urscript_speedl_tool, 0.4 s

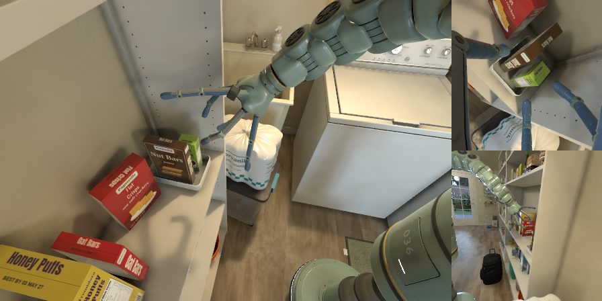R -49 405 411, -68 73 6, 20 12 97, 79, tips 0 -47 191, 138 -45 165, 27 37 191, -27 37 191, -135 -44 169. Camera 676, -1 77 64, 100 1 0

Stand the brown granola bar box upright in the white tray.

speedl(in_tool([-0.012, -0.003, -0.012, 0.01, 0.02, -0.03]), a=5)
rq_move(143)
set_thumb([0.000, 0.000, 0.000])
set_index([0.000, 0.000, 0.000])
set_middle([0.000, 0.000, 0.000])
set_ring([0.000, 0.000, 0.000])
set_little([-0.005, -0.002, -0.004])
